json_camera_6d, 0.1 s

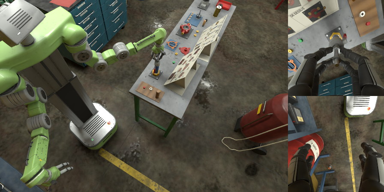R -489 465 921, -3 46 88, 65 -67 37, 126, tips 18 -74 147, 18 74 147, -18 74 147, -18 -74 147. L 108 -324 1363, -3 47 88, -86 44 -26, 15, tips 19 16 147, 18 -15 147, -18 -12 146, -18 12 147. Base. Camera 1261, 3 -47 -88
{"right": {"position": [-0.489, 0.465, 0.921], "rotation": [-0.762, -0.584, 0.279, 0.647, -0.665, 0.373], "gripper": 0.126, "thumb": [0.018, -0.074, 0.147], "index": [0.018, 0.074, 0.147], "middle": [-0.018, 0.074, 0.147], "ring": [-0.018, -0.074, 0.147]}, "left": {"position": [0.108, -0.324, 1.363], "rotation": [0.512, 0.767, -0.387, -0.858, 0.441, -0.262], "gripper": 0.015, "thumb": [0.019, 0.016, 0.147], "index": [0.018, -0.015, 0.147], "middle": [-0.018, -0.012, 0.146], "ring": [-0.018, 0.012, 0.147]}, "base": [0.000, 0.000, 0.000]}

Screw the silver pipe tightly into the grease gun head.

{"right": {"position": [-0.489, 0.465, 0.921], "rotation": [-0.762, -0.584, 0.279, 0.647, -0.666, 0.371], "gripper": 0.126, "thumb": [0.018, -0.074, 0.147], "index": [0.018, 0.074, 0.147], "middle": [-0.018, 0.074, 0.147], "ring": [-0.018, -0.074, 0.147]}, "left": {"position": [0.109, -0.325, 1.363], "rotation": [0.512, 0.767, -0.386, -0.858, 0.441, -0.262], "gripper": 0.000, "thumb": [0.019, -0.004, 0.138], "index": [0.018, 0.010, 0.134], "middle": [-0.018, 0.010, 0.134], "ring": [-0.018, -0.010, 0.135]}, "base": [0.000, 0.000, 0.000]}
